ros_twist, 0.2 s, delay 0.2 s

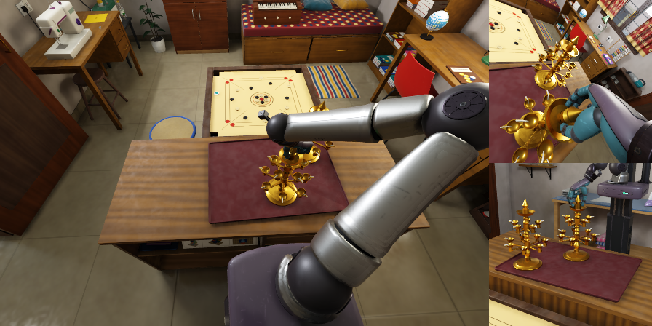R 489 -79 1089, -1 0 -100, 53 -85 -1, 36, tips 15 22 124, 24 73 125, 6 72 125, -10 40 66, -21 39 60. Base. Head -6 54. Camera 15 146 1717, 58 -6 -81, -10 -100 0

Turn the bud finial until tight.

twist: {linear: {x: 0.002, y: -0.007, z: 0.002}, angular: {x: 0.02, y: -0.05, z: 0.58}}
gripper: {position: 0.008}
thumb: {thumb_x: 0.002, thumb_y: -0.016, thumb_z: -0.001}
index: {index_x: 0.001, index_y: 0.026, index_z: 0.002}
middle: {middle_x: 0.000, middle_y: 0.029, middle_z: -0.002}
ring: {ring_x: 0.000, ring_y: 0.000, ring_z: 0.000}
little: {little_x: -0.001, little_y: 0.000, little_z: -0.005}
cmd_vel: {linear: {x: 0.000, y: 0.000}, angular: {z: 0.00}}
head: {pan: 0.00, tilt: 0.00}
